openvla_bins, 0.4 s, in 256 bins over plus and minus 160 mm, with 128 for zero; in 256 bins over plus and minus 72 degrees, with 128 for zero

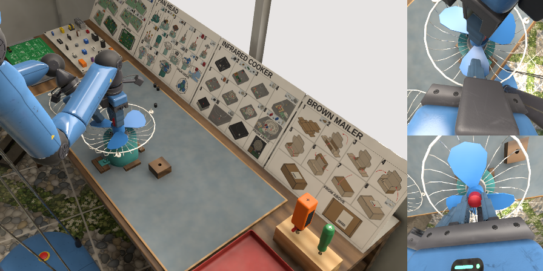R -284 -52 1404, -3 72 69, 62 56 -55, 29. L -349 -58 1438, 56 73 38, -38 64 -67, 0. Base. Camera 1131, 3 -72 -70

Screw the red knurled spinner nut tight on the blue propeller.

130 129 128 125 191 189 0 128 128 128 128 128 128 1 128 128 128
